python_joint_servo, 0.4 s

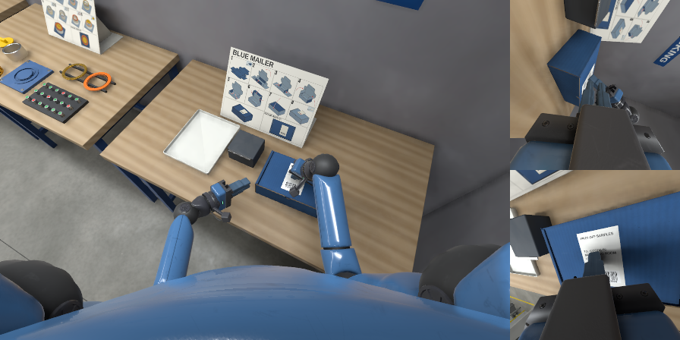R joints -1 -3 105 11 -80 30, 498 -164 95, 37 19 -91, -41 -84 -34, 0. L joints -3 -13 91 84 -53 1, 456 20 123, 54 -82 -21, 21 -10 97, 9. Torso joints 819. Base. Head -2 61. Camera 94 -2 877, 48 -2 -88, -3 -100 0
right.servo_j([-0.025, -0.051, 1.828, 0.185, -1.393, 0.529])
right.gripper.move(0.000)
left.servo_j([-0.052, -0.227, 1.587, 1.469, -0.917, 0.016])
left.gripper.move(0.009)
torso.move(0.819)
base.move(0.000, 0.000, 0.000)
head.move(-0.033, 1.068)

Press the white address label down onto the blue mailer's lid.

right.servo_j([-0.035, -0.060, 1.879, 0.180, -1.434, 0.547])
left.servo_j([-0.055, -0.228, 1.589, 1.470, -0.912, 0.015])
head.move(-0.034, 1.068)
